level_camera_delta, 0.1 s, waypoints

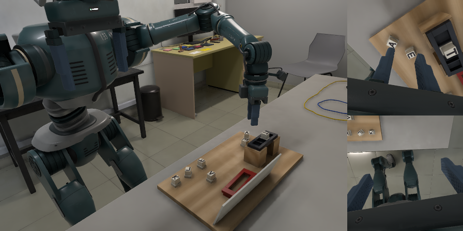R -146 112 433, 0 100 0, -59 0 -81, 110. L 228 363 698, 0 100 -1, -4 -1 -100, 34. Base. Camera 1266, -3 43 90, 100 7 0

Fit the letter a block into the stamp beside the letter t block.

R500500500 L494524525501533500500 B499501500
